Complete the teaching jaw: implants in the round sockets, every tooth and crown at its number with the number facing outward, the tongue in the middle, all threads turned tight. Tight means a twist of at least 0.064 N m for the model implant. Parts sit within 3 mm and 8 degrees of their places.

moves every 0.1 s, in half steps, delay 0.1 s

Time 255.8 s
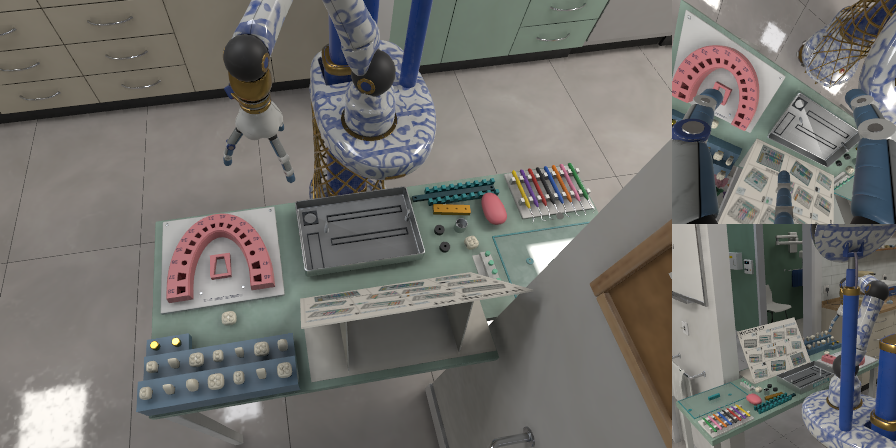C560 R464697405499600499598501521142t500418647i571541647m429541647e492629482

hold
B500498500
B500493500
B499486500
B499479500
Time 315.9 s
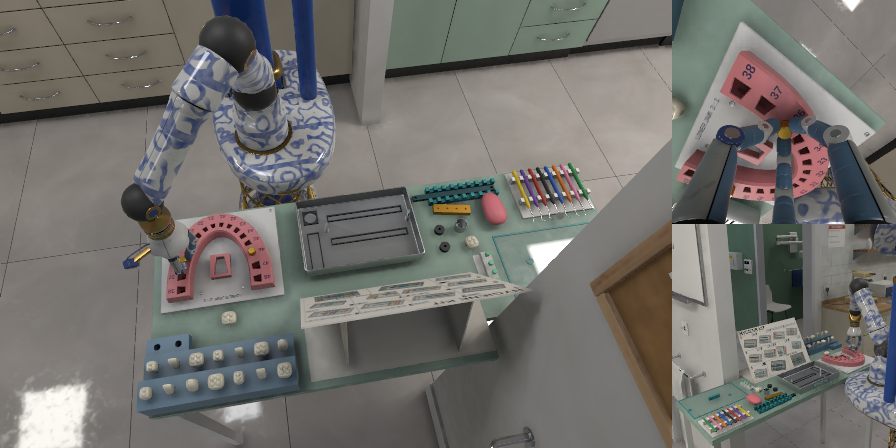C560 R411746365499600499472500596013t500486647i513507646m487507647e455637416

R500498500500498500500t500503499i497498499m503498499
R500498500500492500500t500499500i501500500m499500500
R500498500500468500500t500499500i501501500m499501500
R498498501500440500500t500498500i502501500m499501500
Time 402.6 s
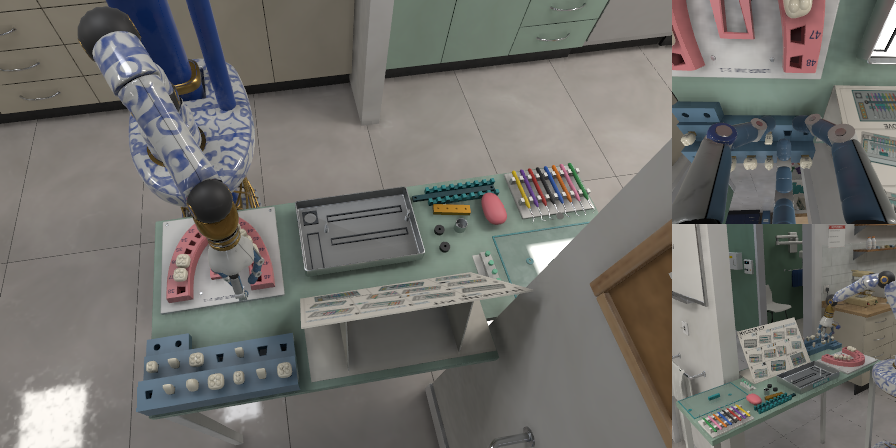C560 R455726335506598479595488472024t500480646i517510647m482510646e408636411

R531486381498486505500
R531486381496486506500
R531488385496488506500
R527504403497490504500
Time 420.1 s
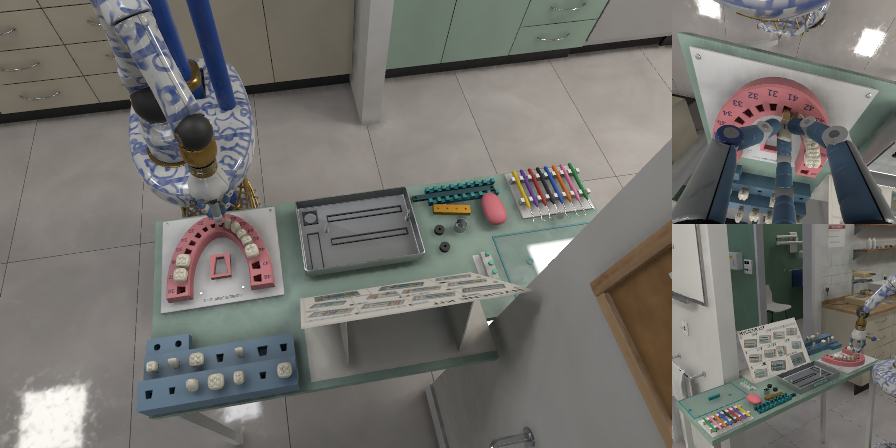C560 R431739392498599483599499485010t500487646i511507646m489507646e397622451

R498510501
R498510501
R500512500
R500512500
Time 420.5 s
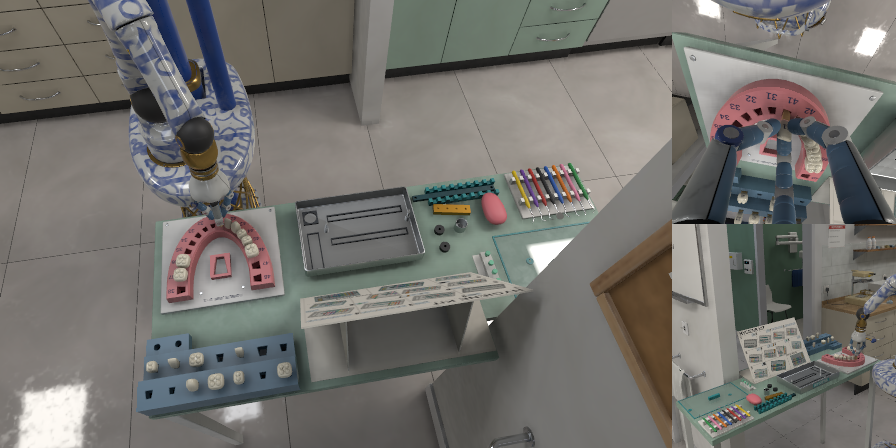C560 R431741391498599483599499485010t500487646i511507646m489507646e397623448

R500510500
R500510500
R500510500499500498500
R500510500
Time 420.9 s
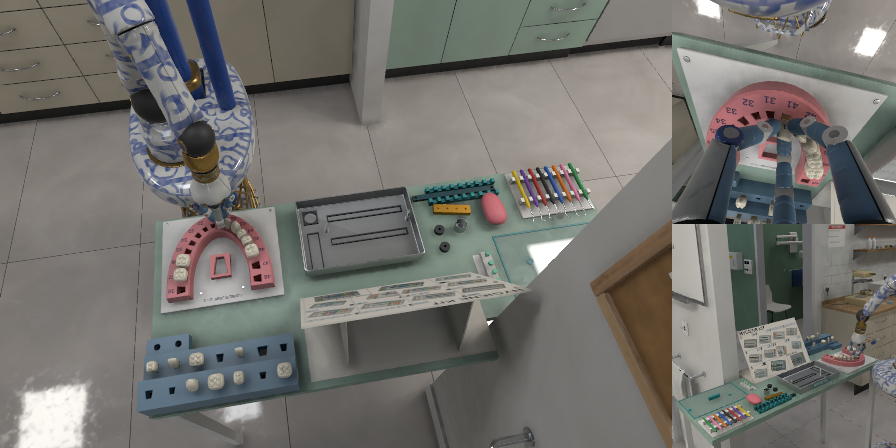C560 R431744392498599483599499485010t500487646i511507646m489506646e398623446

R500510500
R500512500
hold
hold
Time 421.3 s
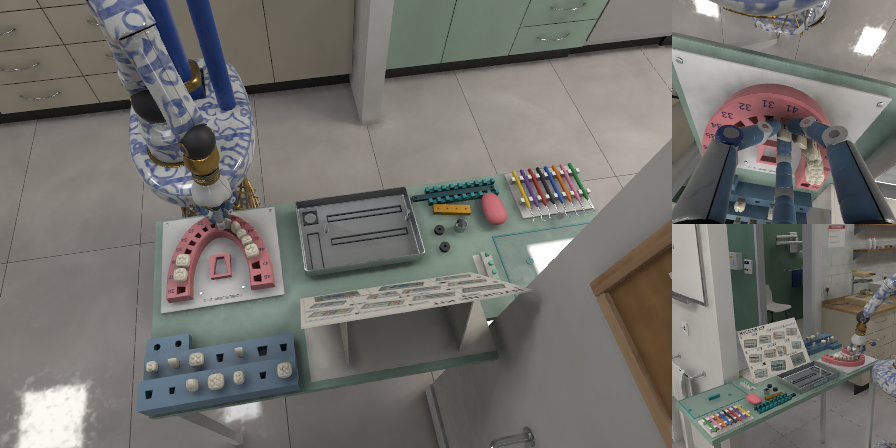C560 R431746392499599483599499485010t500487646i511507646m489506646e399623444

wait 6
Rt500505498i492497496m509496496
Rt500501499i499499499m502499499
Rt500499500i501500500m499500500
Rt500498500i501501500m499501500
Rt500498500i501501500m498501500
Rt500498500i502502500m498501500
Rt500493500i507504500m492505500
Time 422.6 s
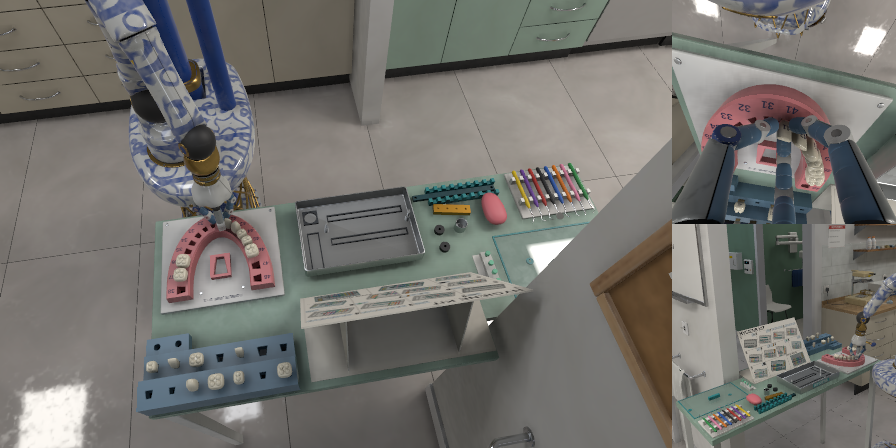C560 R431746392499598483599499485016t500484646i514508646m486508647e399623444

hold
Rm495503500
Rt500498501
R500494500
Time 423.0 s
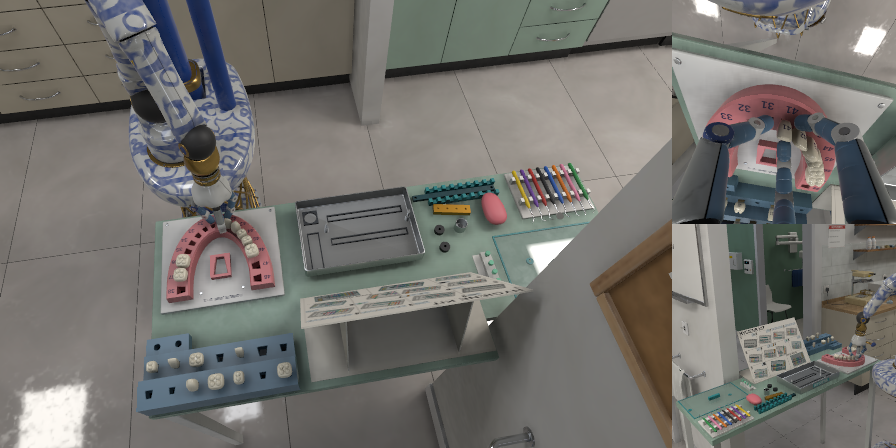C560 R431746392499598483599499485030t500478646i520511646m480512647e399623444

R500480500
R499462498
R502446490502502499500
R507442470501506497500
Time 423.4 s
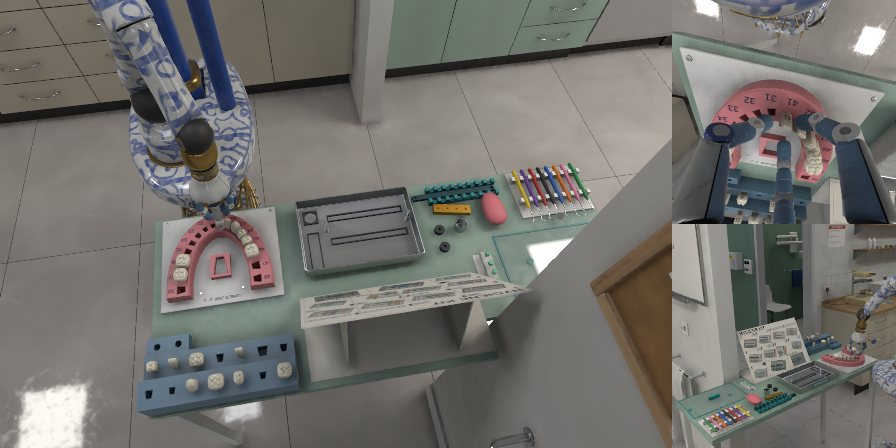C560 R431738391499599483599498484030t500477647i520512646m480512647e397622451

R515458432500512496500
R522472401499516494500
R524482389501518493500
R524486389501520493500
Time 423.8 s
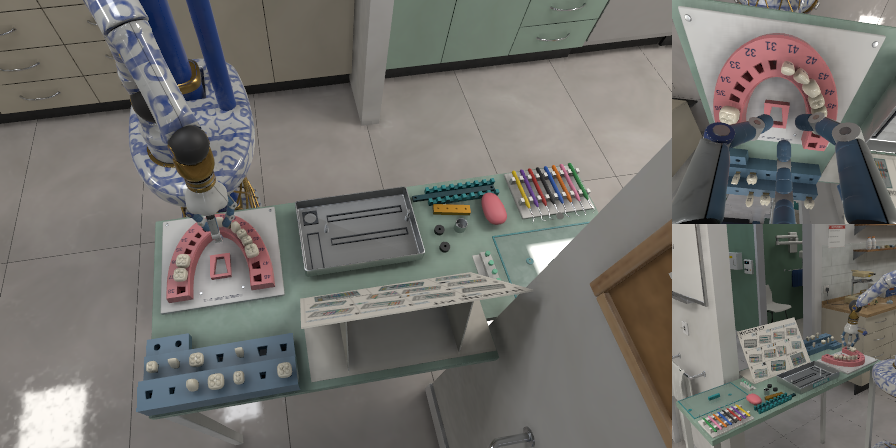C560 R435731372501599484596494474030t500477647i520512646m480512647e399624440

R523488387498520492500
R525488386498522492500
R523488387500522491500
R523488387499522489500
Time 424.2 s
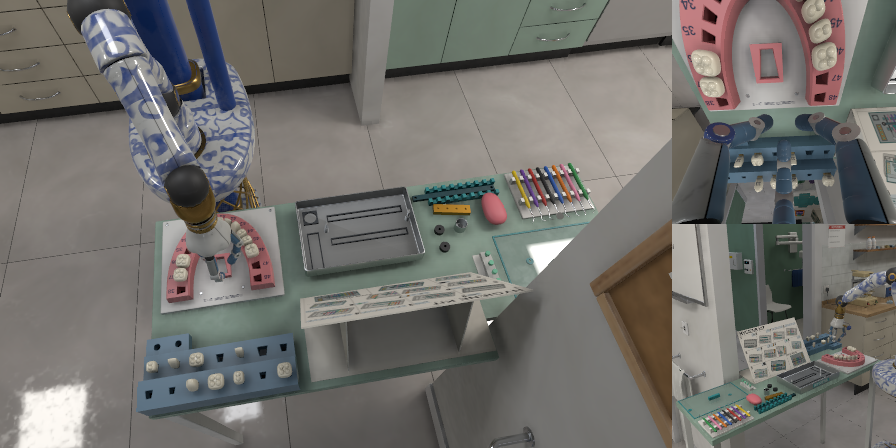C560 R441728347504599485590489458030t500477647i520512646m480512647e402630420

R524488389497522490500
R524488389498522492500
R524488389500522491500
R525488386499522489500
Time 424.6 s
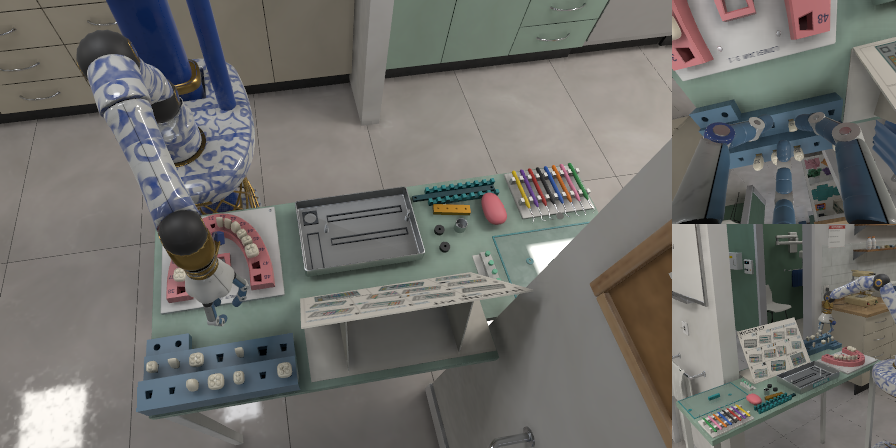C560 R447725323508598485581484443030t500477647i520512646m480512647e407641403

R526488388498520492500
R524496398499516494500
R519514418499512494500
R513528442497508495500
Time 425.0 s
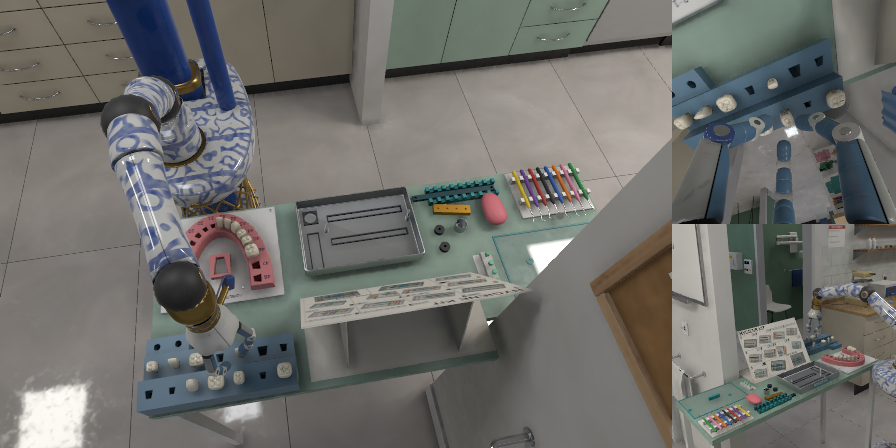C560 R452725301511598485572481433030t500477647i520511646m480512647e413661386

R508534471498506496500
R504530491
R502518499
R500508500
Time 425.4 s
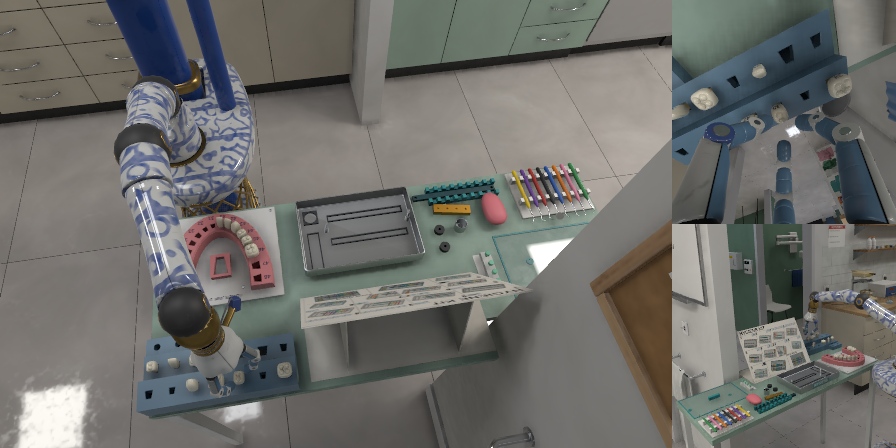C560 R453731298512598484570480432030t500477647i520511646m480512647e415667383

hold
hold
hold
R498510501
R498522501
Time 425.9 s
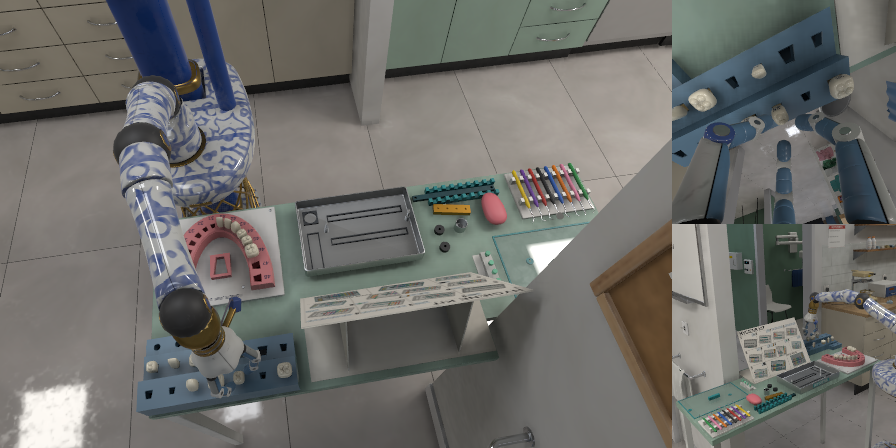C560 R453731297512598484570480432030t500477647i520511646m480512647e414667383

R500530500
R500530500
R500524500
R500516500
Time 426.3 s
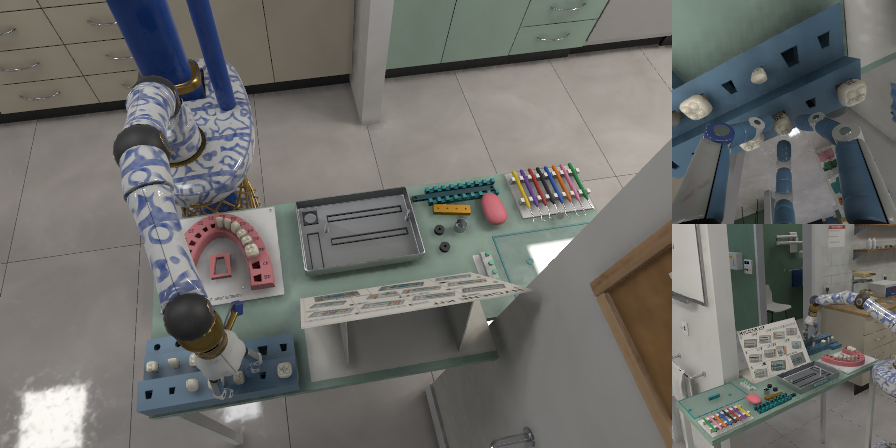C560 R453738297512598484570480432030t500477647i520511646m480512647e414668382

hold
hold
hold
Rt500506500i497498501m505497500
hold
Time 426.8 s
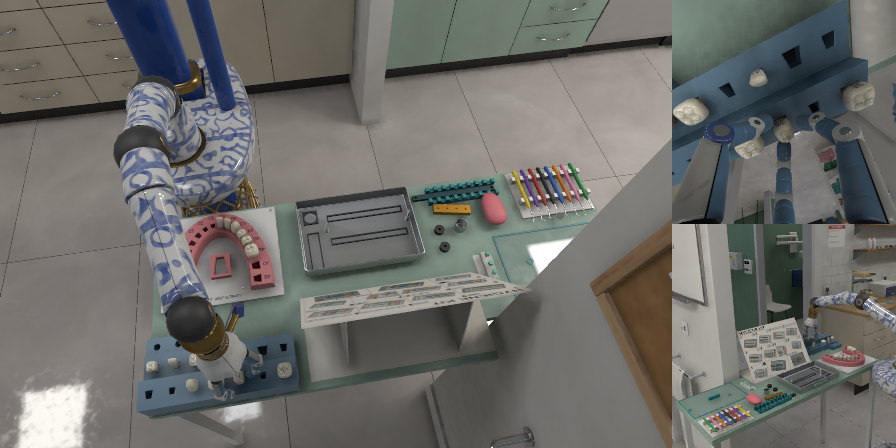C560 R453739297512598484570480432030t500477647i520511646m480511647e414668382

Rt500506500i496498500m505497500
Rt500501500i495497500m501499500
R500500500i495497499
Rt500505498i496498498m505497497
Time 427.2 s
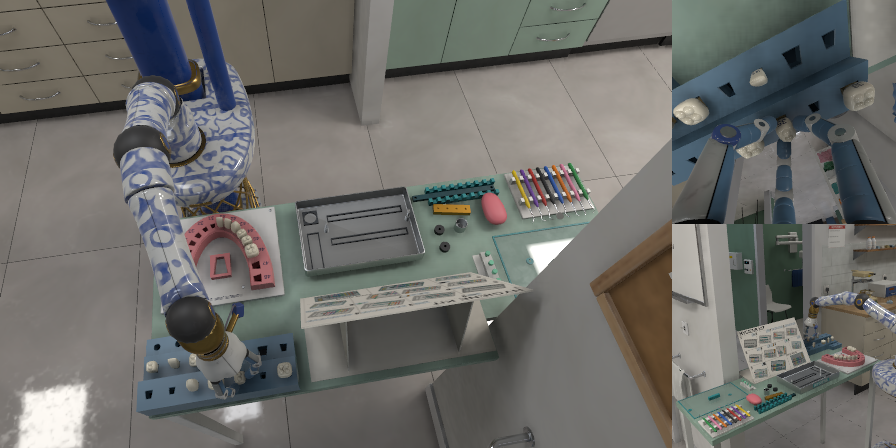C560 R453739297512598484570480432022t500482647i517509647m483510648e414668382

Rt500509496i493496496m511494495
Rt500511495i491495495m512493494
R500496500
R500490500t500509496
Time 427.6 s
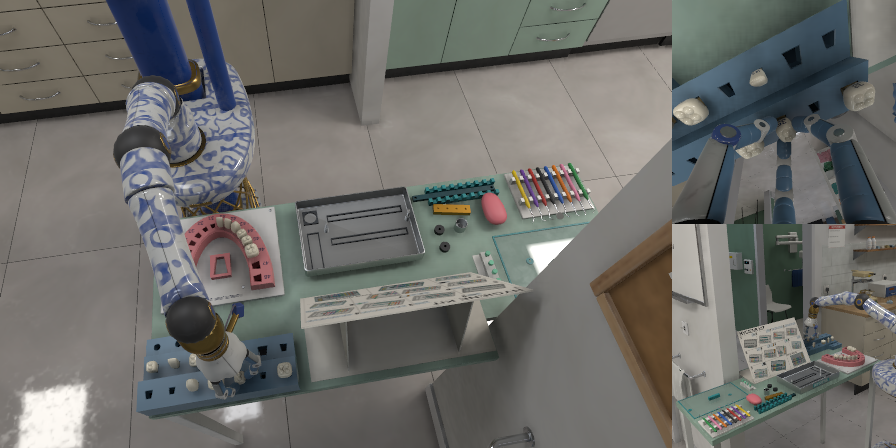C560 R453739297512598484570480432020t500483647i516509647m485509647e414668382

R500482500
R500474500
R500468500
R500462500
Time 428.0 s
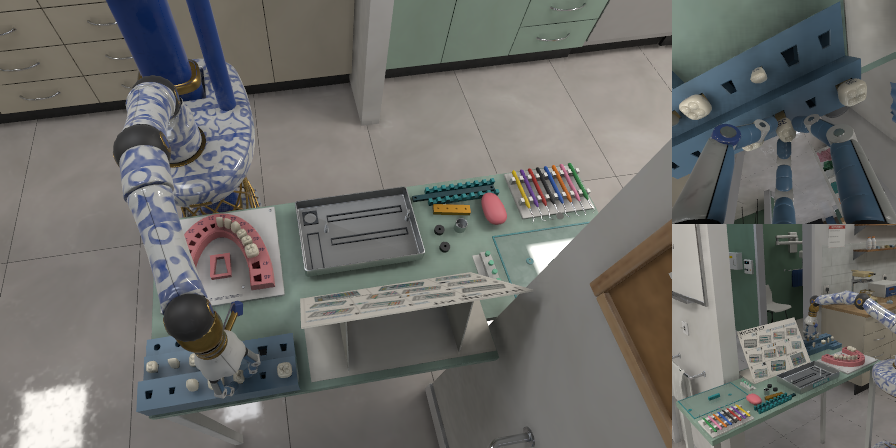C560 R453735297512598484570480432020t500483647i516509647m485509647e414667383

R496456509500496500500
R489446522501488502500
R474456547501478502500
R458480577502470504500i490494495
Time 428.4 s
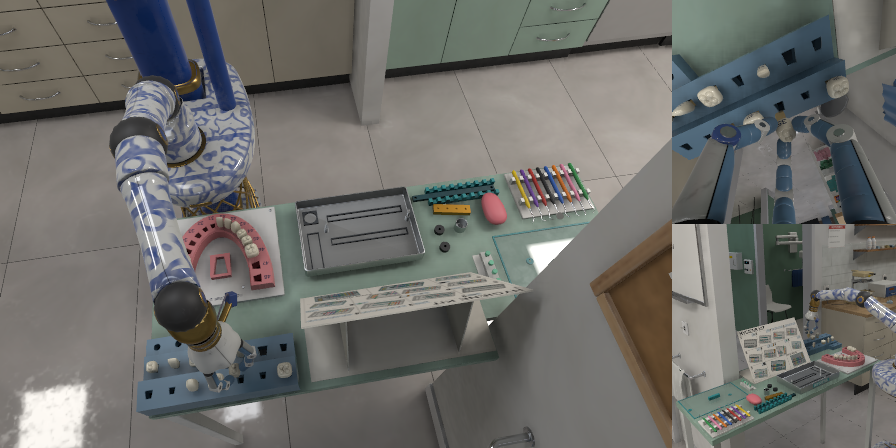C560 R451725301513598484575480437020t500483647i516509647m485509647e411658387

R448494596502462504500
R447500603504456503500t500510496i489493494m512492494
R445502604505454502500t500511495i487492493m514492493
R446502601505452502500t500512495m514491493
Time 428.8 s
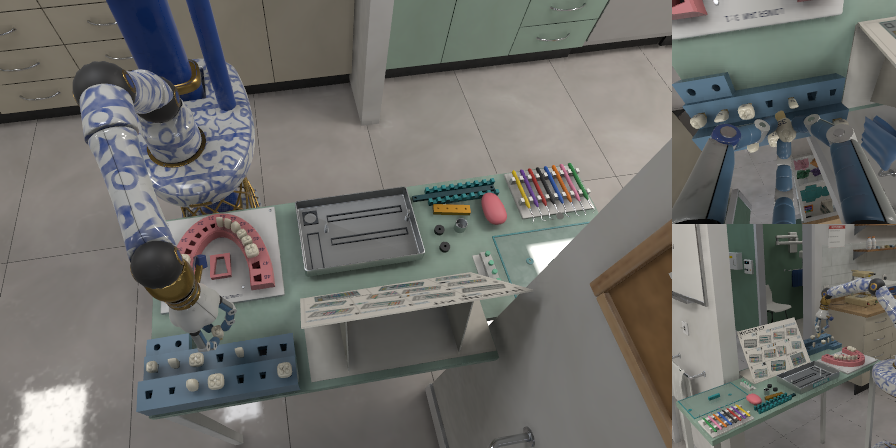C560 R440724322514598489591482461019t500483647i516509646m485509647e399640403

R446502601503450501500
R444502602503448501500
R444502602504450500500
R446502601504452500500
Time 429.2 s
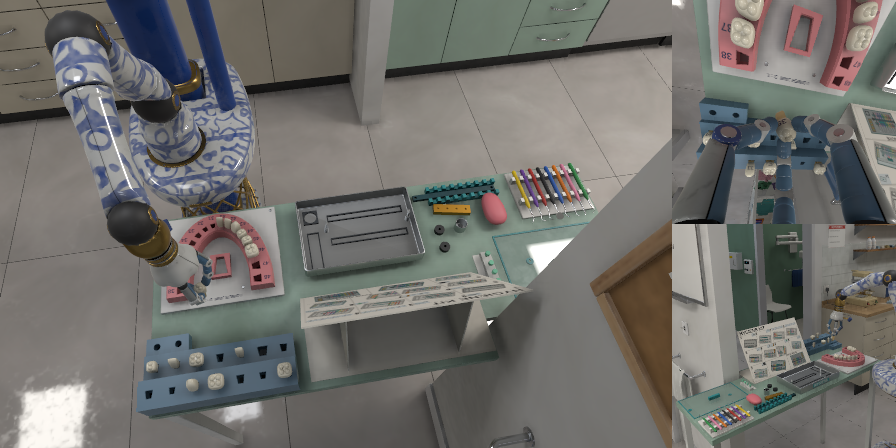C560 R427724344516599495599483498019t500483647i516509646m485509647e391630419

R448502601504454498500
R446502601503458496500
R455516583503466496500
R469540558504472498500
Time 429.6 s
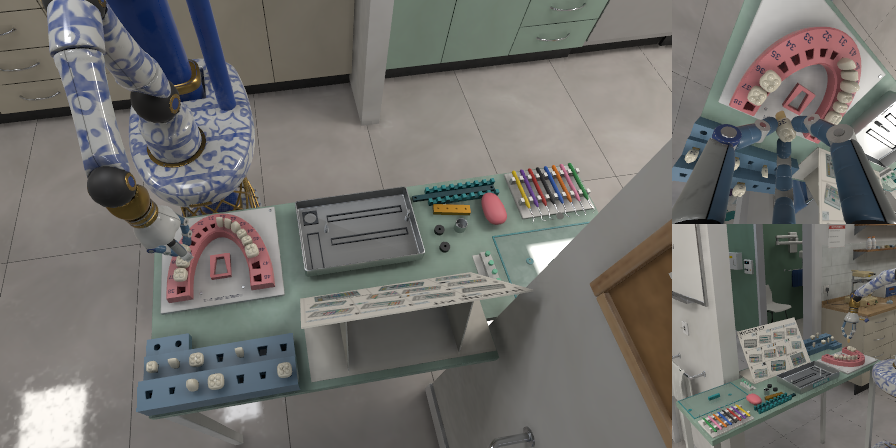C560 R415725366518598502594482529019t500483647i516509646m485509647e391624436

R482554531503482501500
R494554510
R499540503
R500520500
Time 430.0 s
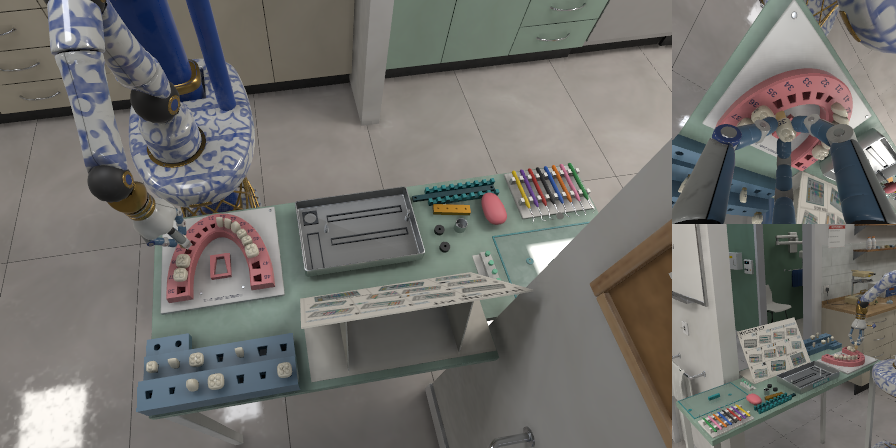C560 R412737372518598505590481539019t500483647i516509646m485509647e389625432

R500508500t500510496i489493494m512493494
Rt500508496i491494495m509494495
hold
hold
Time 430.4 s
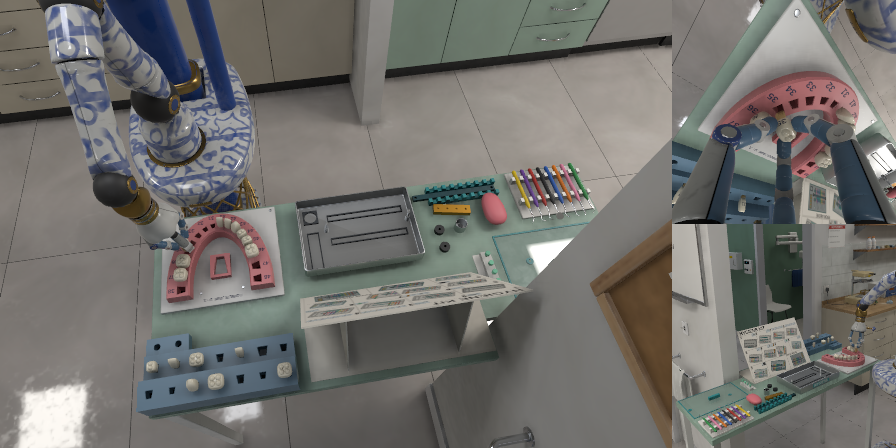C560 R412738372518598505590482539019t500483647i516509646m485509647e389626431

R500500500499502503500
R501504502499504507500
R501506502500504509500
R502508499
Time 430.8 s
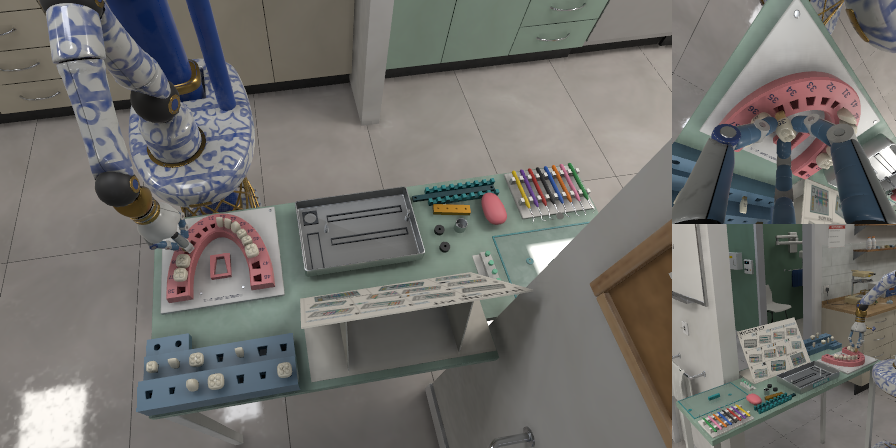C560 R412739372515599504592485537019t500483647i516509646m485509647e389626431

R499510498
R500510500
R500510500
R500512500
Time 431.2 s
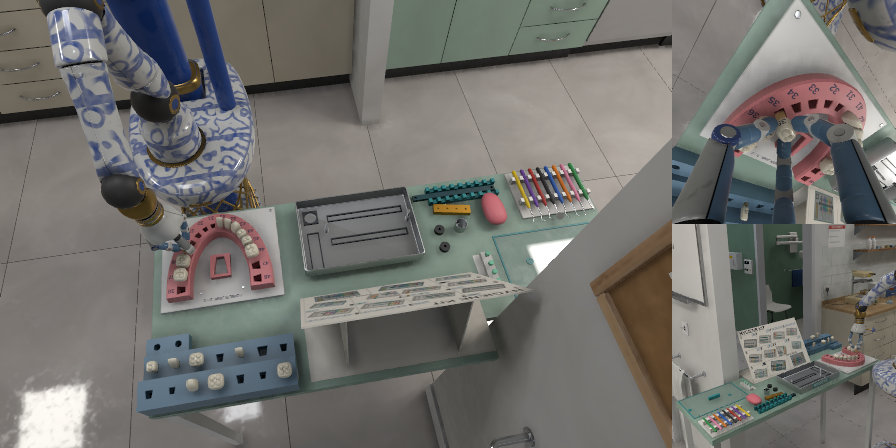C560 R412741372514599504592486537019t500483647i516509646m485509647e389626429

R500512500
R500510500
R497510499
R497510499
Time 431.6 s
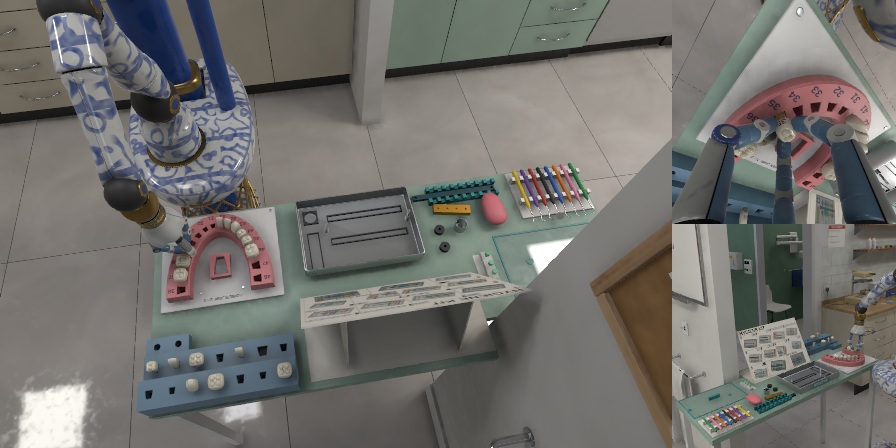C560 R412744372514599504592486537019t500483647i516509646m485509647e389627427

R500510500
R500510500
R500512500
R499508498
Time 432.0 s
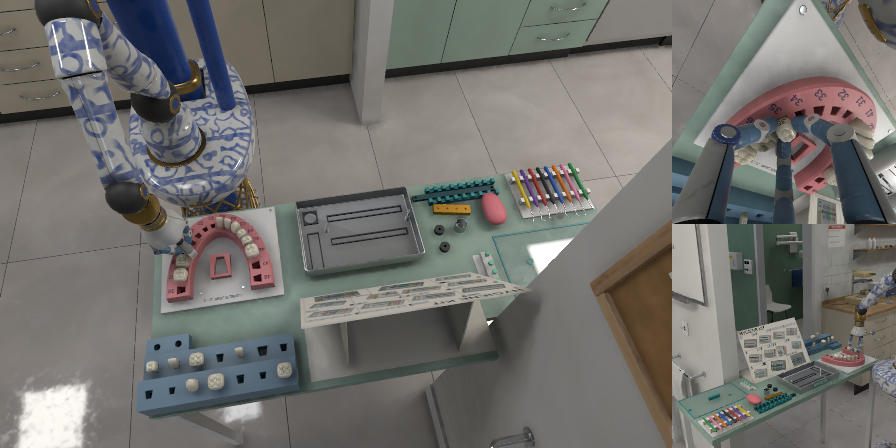C560 R412746372514599504592486537019t500483647i516509646m485509646e388627425

hold
hold
R500502500t500507497i492495496m507494496
Rt500502499i497498499m502498499
Rt500499500i501500500m499500500
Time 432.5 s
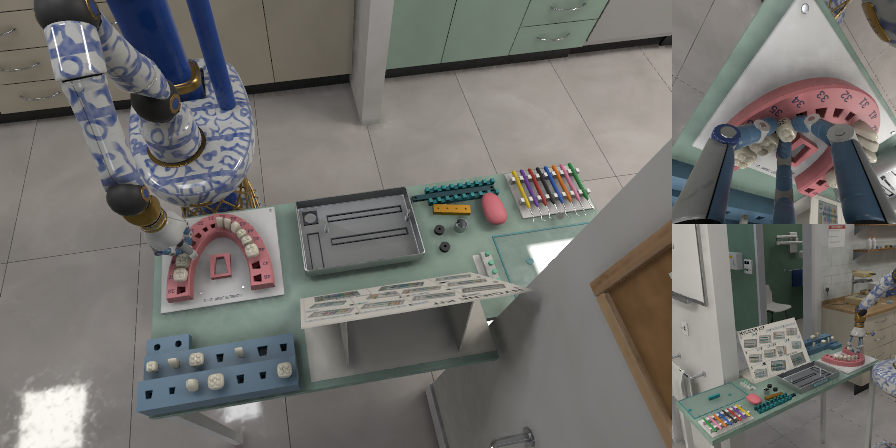C560 R412747372514599504592486537020t500483646i516509646m485509647e388628425

Rt500498500i501500500m499501500
Rt500498500i502501500m499501500
Rt500497501i502501500m498501500
Rt500496501
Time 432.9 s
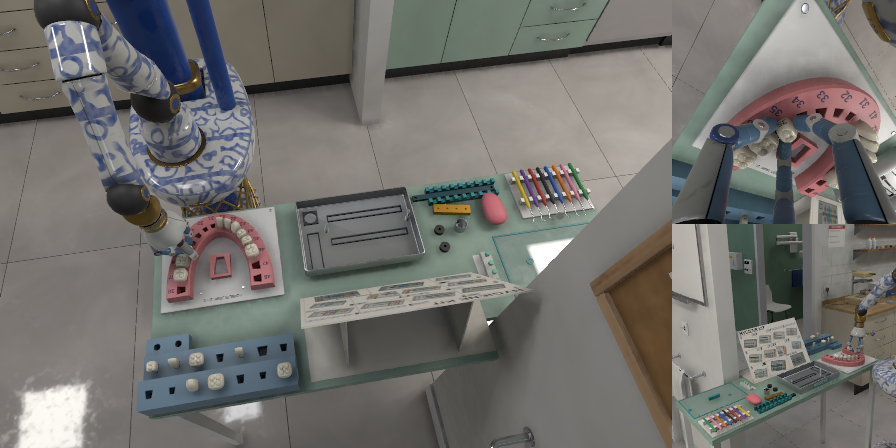C560 R412747372514599504592486537023t500482646i519510647m483510647e388628425

R500500500
R500498500t500495501i499499500
R500486500
R499470498
